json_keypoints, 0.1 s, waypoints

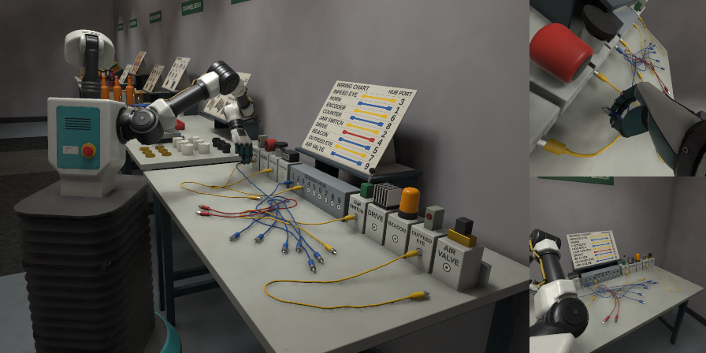R 417 -487 74, 0 0 -100, -87 -50 0, 9, tips 15 36 123, 23 60 125, 6 61 125, -10 43 56, -22 42 51. Base. Camera -1278 -644 522, 96 4 -29, 5 -100 3
{"arm": {"points": [417.5, -487.2, 194.4, 429.9, -479.7, 74.4, 404.4, -494.3, 74.4], "thumb": [15.3, 36.0, 123.0], "index": [23.1, 60.3, 124.5], "middle": [6.4, 60.6, 124.6], "ring": [-10.1, 43.1, 55.6], "little": [-21.8, 41.9, 51.1]}, "base": [0.0, 0.0, 0.000]}

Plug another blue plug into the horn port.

{"arm": {"points": [416.4, -487.4, 194.9, 425.3, -482.2, 74.9, 408.0, -492.2, 74.9], "thumb": [17.3, 52.7, 116.4], "index": [21.9, 53.1, 122.4], "middle": [5.5, 51.8, 121.3], "ring": [-10.3, 43.4, 55.3], "little": [-21.4, 41.8, 51.2]}, "base": [2.6, 1.4, 0.001]}
